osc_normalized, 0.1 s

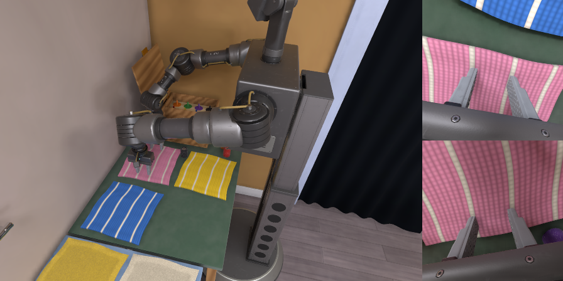R 538 -96 28, 0 0 -100, 100 4 0, 45. L 530 85 28, 0 0 -100, 100 4 0, 45. Base. Camera 68 837 969, 14 -74 -65, -97 -24 6

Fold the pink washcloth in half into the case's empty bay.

[0.001, 0.001, -0.015, 0.000, 0.000, 0.000, 0.19, 0.000, 0.000, -0.017, 0.000, 0.000, 0.000, 0.17, 0.000, 0.000, 0.000]
